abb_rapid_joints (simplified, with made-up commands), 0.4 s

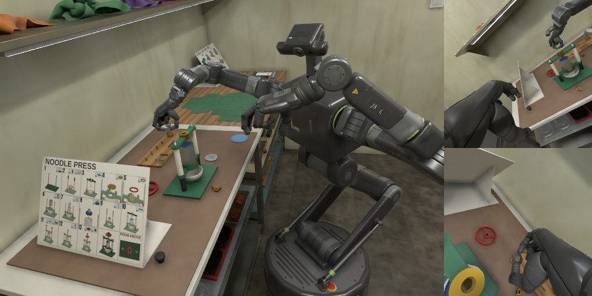R joints 124 54 -97 103 72 -89 72, 552 -295 224, 0 0 -100, 90 -43 0, 10, tips 18 29 107, 18 63 108, 6 44 64, -10 42 58, -22 41 53. L joints 127 69 -72 108 111 -74 7, 441 235 385, 22 -20 -96, -71 64 -30, 66, tips 15 -6 124, 24 -87 125, 7 -88 125, -10 -41 66, -21 -39 60. Torso joints 188. Base. Camera 830 823 736, -36 -80 -48, -88 46 -10
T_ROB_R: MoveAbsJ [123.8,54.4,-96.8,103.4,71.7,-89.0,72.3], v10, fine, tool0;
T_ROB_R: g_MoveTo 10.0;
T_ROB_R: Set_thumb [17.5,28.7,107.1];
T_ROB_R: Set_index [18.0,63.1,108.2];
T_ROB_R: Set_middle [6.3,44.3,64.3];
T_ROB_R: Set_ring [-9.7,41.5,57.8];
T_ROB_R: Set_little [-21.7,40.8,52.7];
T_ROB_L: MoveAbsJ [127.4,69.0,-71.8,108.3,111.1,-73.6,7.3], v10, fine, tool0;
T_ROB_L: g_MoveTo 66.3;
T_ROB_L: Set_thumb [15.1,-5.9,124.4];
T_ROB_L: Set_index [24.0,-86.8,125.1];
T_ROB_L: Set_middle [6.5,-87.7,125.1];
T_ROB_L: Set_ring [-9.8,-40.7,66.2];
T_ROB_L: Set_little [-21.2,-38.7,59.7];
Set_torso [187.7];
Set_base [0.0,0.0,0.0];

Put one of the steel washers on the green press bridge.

T_ROB_R: MoveAbsJ [123.6,43.3,-91.3,98.2,77.2,-85.7,62.6], v300, fine, tool0;
T_ROB_R: g_MoveTo 0.0;
T_ROB_R: Set_thumb [16.9,31.2,105.4];
T_ROB_R: Set_index [18.8,57.6,105.9];
T_ROB_R: Set_middle [6.3,44.4,64.2];
T_ROB_R: Set_ring [-9.8,41.0,58.0];
T_ROB_R: Set_little [-21.4,40.8,52.6];
T_ROB_L: Set_thumb [14.8,-5.6,124.4];
T_ROB_L: Set_index [23.9,-87.0,125.1];
T_ROB_L: Set_middle [6.6,-87.5,125.0];
T_ROB_L: Set_little [-21.0,-38.6,59.8];
Set_base [0.0,0.1,0.0];
